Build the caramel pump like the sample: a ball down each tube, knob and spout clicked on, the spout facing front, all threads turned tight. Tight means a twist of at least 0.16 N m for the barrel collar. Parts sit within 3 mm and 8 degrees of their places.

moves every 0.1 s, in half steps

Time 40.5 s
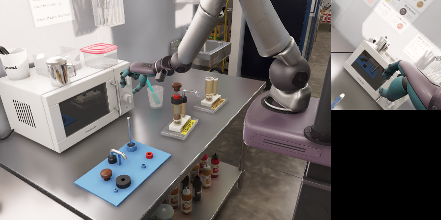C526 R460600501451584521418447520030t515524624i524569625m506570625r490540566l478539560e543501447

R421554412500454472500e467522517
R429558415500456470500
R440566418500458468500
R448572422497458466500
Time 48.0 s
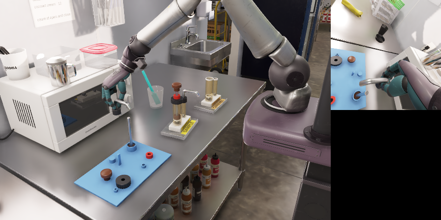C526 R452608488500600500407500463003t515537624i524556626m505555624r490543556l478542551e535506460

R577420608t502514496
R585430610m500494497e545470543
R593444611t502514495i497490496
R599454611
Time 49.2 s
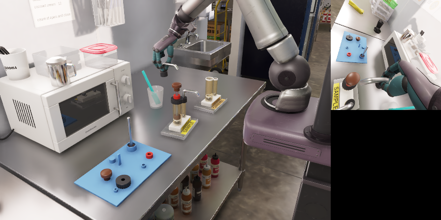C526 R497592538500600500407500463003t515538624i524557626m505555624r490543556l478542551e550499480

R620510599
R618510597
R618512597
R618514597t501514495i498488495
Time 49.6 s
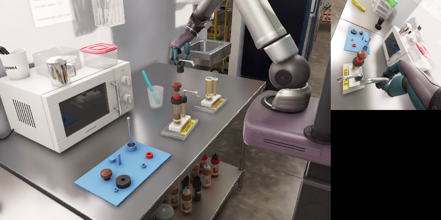C526 R515594554500600500407500463003t515538624i524557626m505555624r490543556l478542551e552502491

R620518597
R618522597
R618528595
R616534595
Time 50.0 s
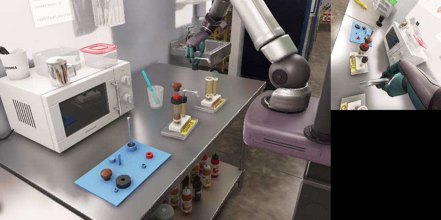C526 R533597570500600500407500463003t515538624i525556625m505555624r490543556l478542551e555509504

R613544592
R609554590e546570597
R598564581e547574591
R588570571500500500500e546574583
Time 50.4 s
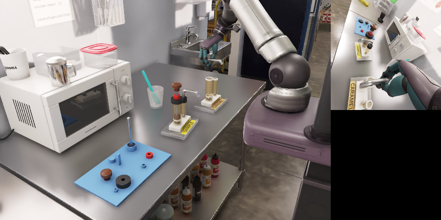C526 R550605584500600500407500463003t515538624i525556625m505555624r490543556l478542551e561519519

R566566553
R547558535
R525538516
R512520505
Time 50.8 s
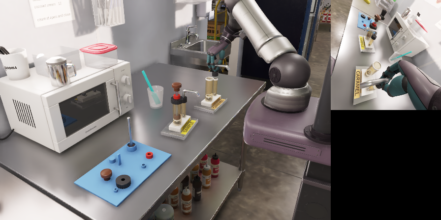C526 R558614591500600499407500463003t515538624i525556625m505555624r490543556l478542551e566528527

hold
hold
hold
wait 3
R498498494
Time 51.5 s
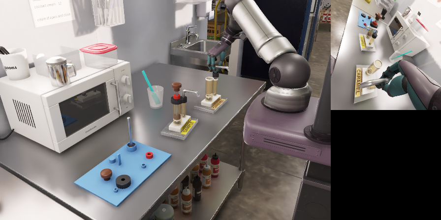C526 R559616592500600500407500463003t515538624i525556625m505555624r490543556l478542551e566528528

hold
hold
hold
Rt503515495i496488495m500495498
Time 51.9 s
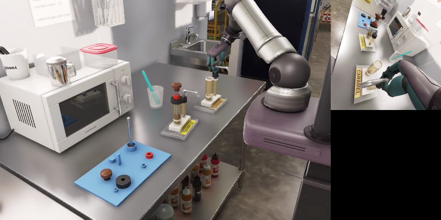C526 R559616592500600500407500463003t515538624i525556625m505555624r490543556l478542551e566528528

hold
hold
R502498496500502500500
R502500496500504500500
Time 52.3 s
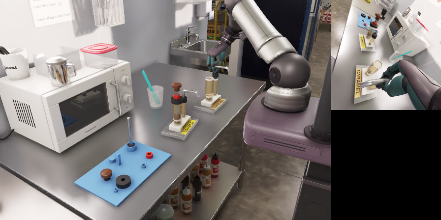C526 R559616592500600500407500463003t515538624i524556626m505555624r490543556l478542551e566528528

R502500498500506500500
R502502498500506500500
R502506498500506500500
R502510498500506500500
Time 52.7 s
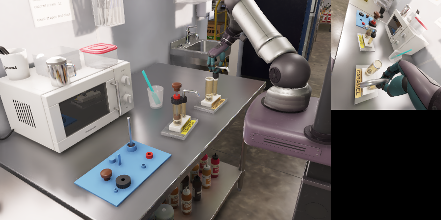C526 R559616592500600499406500466003t515538624i524556626m505555624r490543556l478542551e566528527

R502514498
R502516498
R502518498
R502520498
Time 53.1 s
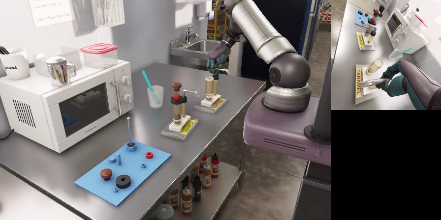C526 R559619592500600499405500468003t515538624i524556626m505555624r490543556l478542551e565529528

R500520498
R500520498
hold
hold
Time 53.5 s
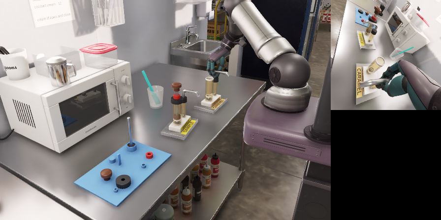C526 R559622592500600499405500468003t515537624i524556625m505555624r490543556l478542551e565531529

R502502496
hold
hold
hold
R502506498
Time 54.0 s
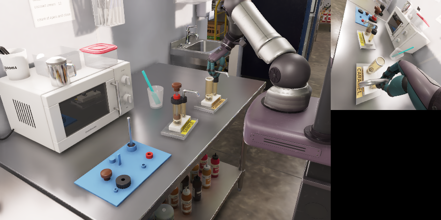C526 R559622592500600499405500468003t515537624i524556625m505554624r490543556l478542551e565531529

R502512498
R502518498
R500524498t502516494m501497499
R502530498
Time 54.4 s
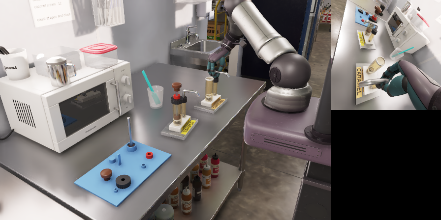C526 R559623592500600500405500468003t515537624i524556625m506554624r490543556l478542551e565531529

R502536498t502517494i498491497m500495498
R502536498
R502532498
R502520498
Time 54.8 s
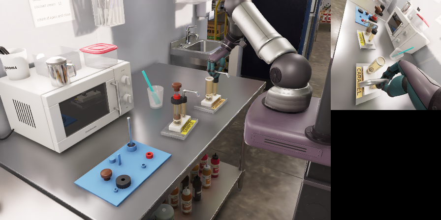C526 R559623592499600500405499468003t515537624i524555625m505554624r490543556l478542551e565532530

R502506498
R502498498
R502490498
hold
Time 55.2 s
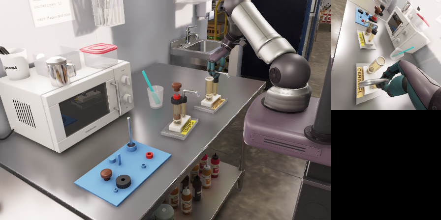C526 R559622592500600499405500468003t515537624i524557626m505555625r490543556l478542551e565531529

R500490498
Rm500493497
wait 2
Rt501508497i499495498m500497498
R500490498t500501500i500501500m500501500
Rt500498500i500502500m500503500
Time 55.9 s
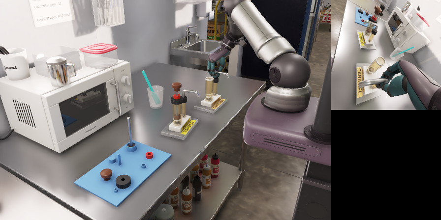C526 R559622592500600499405500468005t515537624i524558626m505555625r490543556l478542551e565531529

R500488498t500496500i500504500m500505500
R500478496t500490499i500510499m500511500r500499502l500499501
R498464494t500487499i499512499m500512500r500496504l501497503
R491444489500502500500t500491500i499508500r500499505l501498505
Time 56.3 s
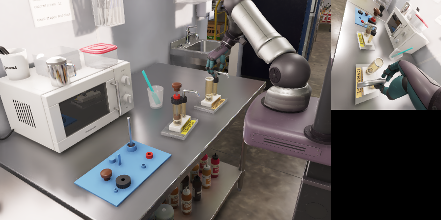C526 R559619592500600499405500468023t515528624i524567625m505565625r490542557l478540552e565529528

R480430479t500497500i500503500m501504500r500499503
R459428463500506500500r500500506
R438432445500508500500i500499500l500501503
R414446426500512500500r500499504e462428419
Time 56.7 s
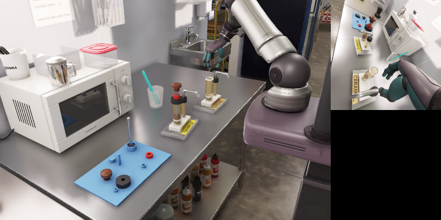C526 R554609588500600500405500470030t515524624i524570625m506569625r490541564l479539556e562521521

R397458412500514500500l500500502e459428411
R388470404500514500500r500500501l500500501e461432405
R384478401500516500500l500500501
R384482401500516500500l500500501
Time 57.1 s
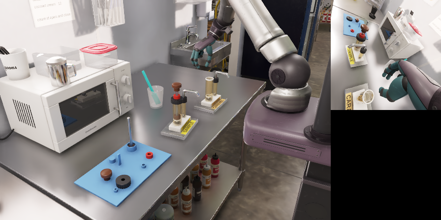C526 R537603574500600500403500477030t515524624i523569626m506569625r490540566l478540558e556511507

R384486401500516500500
R386488400500516500500
R386490398500516500500l501499501
R388492398500518500500
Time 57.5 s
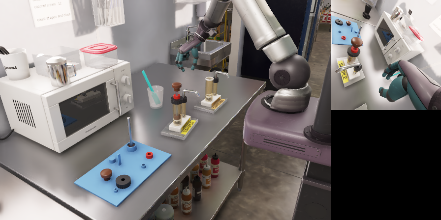C526 R519601559500600500401500486030t515524624i523569626m506569625r490540566l478539559e552503492

R390496396500518500500
R391502392500518502500
R395506390500518502500
R399510387500518502500
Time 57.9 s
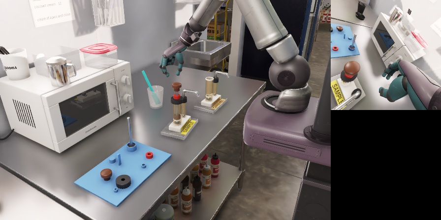C526 R502601542500600500400500496030t515524624i523569626m506569625r490540566l479539560e550499479

R403514385500518500500
R405518383500516500500
R409522381500516500500
R411526380500516500500
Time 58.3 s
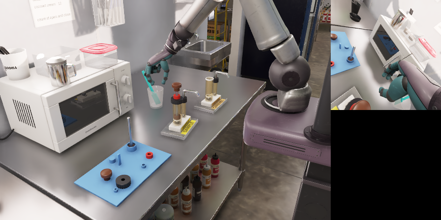C526 R486604524500600500400500505030t515524624i523569626m506569625r490540566l479539560e549497468

R414530378500516500500
R416532378502516500500
R420536378500516500500
R427536381500514502500
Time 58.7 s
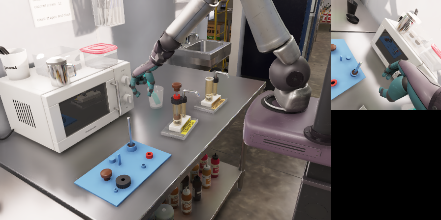C526 R473609505501600500401501514030t515524624i523569626m506569625r490540566l479539560e546498459

R435536391500512502500e474518454
R447530410500510502500e477516462
R463524431
R477514458
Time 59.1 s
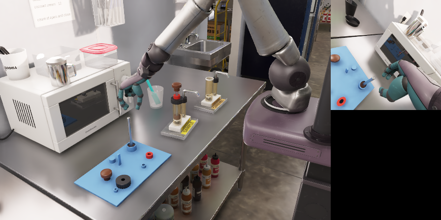C526 R463614490500600500402500520030t515524624i523569626m506569625r490540566l479539560e542501452

R490506479
hold
hold
hold
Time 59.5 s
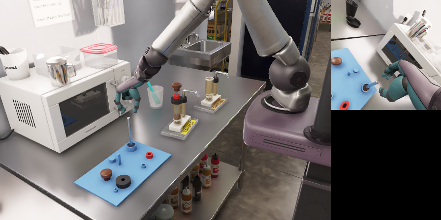C526 R462615487500600500402500520030t515524624i523569626m506569625r490540566l479539560e542501451

hold
hold
R504498502
R504498506
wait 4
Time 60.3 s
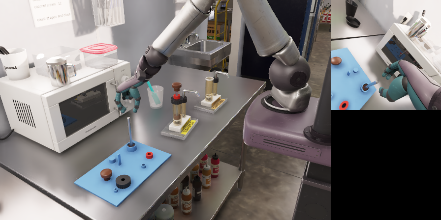C526 R462615488500600500402500520030t515524624i523569626m506569625r490540566l479539560e542501451

R502512494i500498499
R501524486t500506499i500496499m500498499r500500499l500500499
R501536484t500502500i500498500m500499500r499500500
R501538486t501508499i500497500m500497500r500500498l500501498
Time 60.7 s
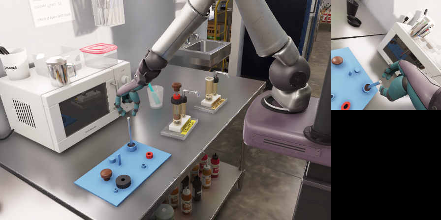C526 R462619486500600500402500520024t515528624i523566625m506568624r490540566l479539559e540502452

R501536492t500497501i500502501m500502501r500500501l500500501
R502532496t500504500i500498500m500498500r500500499l500500499
R504522498t500497501i500501500m500500501r500500501l500500501
Ri500501500
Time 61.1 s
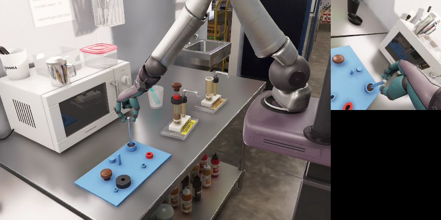C526 R462624485500600500402500520022t515529624i523566625m506567625r490540565l479539559e538504454

R504504500m500501500
hold
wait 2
Rt500505500i500495500m500496500
hold
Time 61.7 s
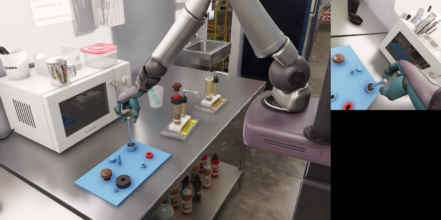C526 R462624485500600500402500520024t515528624i523567626m506567625r490540566l479539560e537504454

Rt500505500i500494500m500495500
Rt500505500i500494500m500495500
Ri500494500m500495500
Rt499504500i500494500m500495500
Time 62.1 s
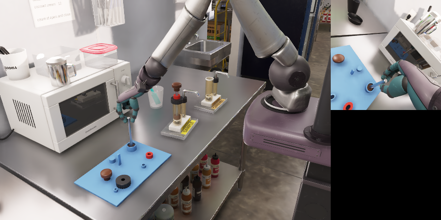C526 R462624485500600500402500520012t516534625i524560626m506561625r490540566l479539560e537504454

Rt499505500i500494500m500495500
Rt500503500i500499500m500495500
Rt500499500m500495500
Rt501504499i499496499m500499500
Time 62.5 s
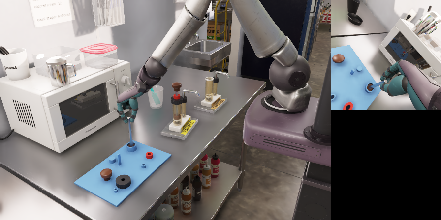C526 R462624485500600500402500520006t515535625i524557626m506556626r490540566l479539560e537504454

Rt501509497i499493498m500499498r500500499l500500499
Rt501511497m500499498r500500497l501500497
R502494500m500497498
R502482500r500500497
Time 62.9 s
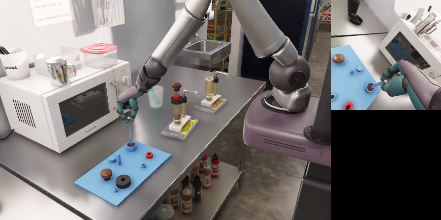C526 R462624485500600500402500520004t514537625i524555626m507556625r490540564l479539558e537504454

R502466500i499494498r500500497l500500498
R502450500l500500498
R502442502t502510497r500500497l500500498
R502444502t502511497i498494498m499496498r500500497l501501498
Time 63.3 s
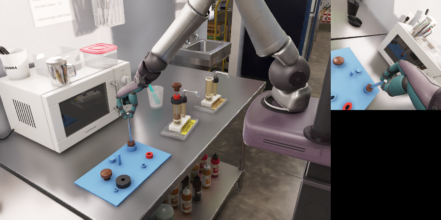C526 R461618485500600500402500520003t514537625i525555626m507556625r490540560l479539555e541502452

R504456502t502512496i498493497m499495498l501501498
Rr500501498l500501498
Ri497492497l500501498
Rr499501498
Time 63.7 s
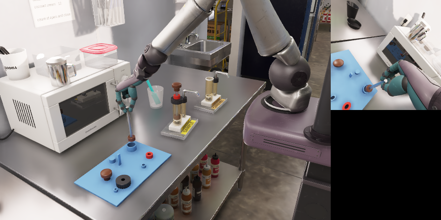C526 R462613485500600500402500520002t514538624i525555626m506555625r491541558l479541552e543500449

hold
Ri498491497r499501499l499501499
hold
R507494510500502500500
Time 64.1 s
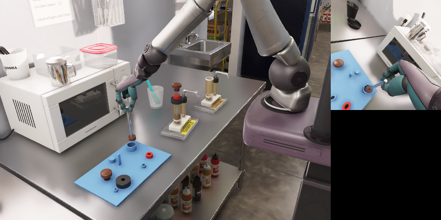C526 R462613485500600500402500520002t514538624i524555626m506555625r490542556l478542551e543500449

R514486529500504500500t503511497r500502499
R527472558500506500500
R541460587500510500500e522484526
R554450608500512500500
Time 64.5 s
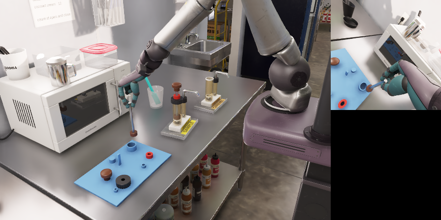C526 R464610492500600500403500523002t514538625i525555626m506555625r490543556l478542551e545499450

R563446619500514500500
R572442623500516500500
R578442622500516500500
R585442620500518500500
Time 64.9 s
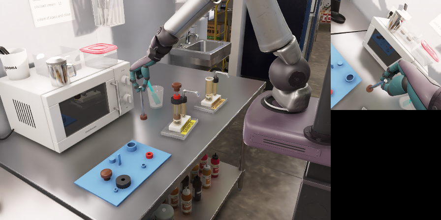C526 R474602510500600500405500531002t514538625i525555626m506555625r490543556l478542551e550496455

R591446615500518500500
R599448611500518500500
R604452606500518500500
R608454604500518500500
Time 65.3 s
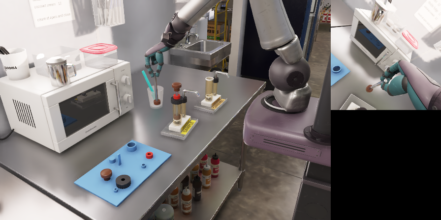C526 R488594528500600500408500540002t514538625i525555626m506555625r490543556l478542551e555493459

R612458602500518500500
R616462599500518498500e528490530
R618466597500518498500
R620468595500518500500
